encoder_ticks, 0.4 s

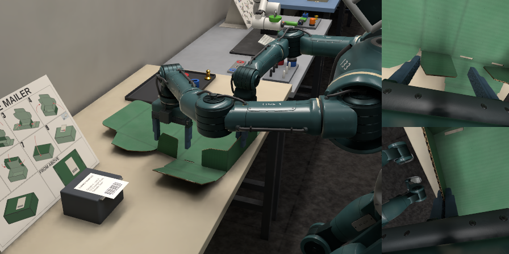R joints 85 15 -94 101 83 -84 -3, 395 13 51, 2 2 -100, 100 -1 2, 3. L joints 85 20 -88 66 85 -87 -46, 574 118 67, 2 -1 -100, -100 2 -2, 95. Torso joints 337. Base. Camera -45 1186 752, 41 -79 -46, -89 -46 -1
3014,2214,977,3195,2993,1087,2018,3,3011,2280,1048,2795,3015,1055,1528,95,337,0,0,2048

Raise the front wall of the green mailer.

3001,2213,968,3188,2991,1096,2013,0,3025,2320,1060,2891,3028,1023,1583,86,336,0,0,2048
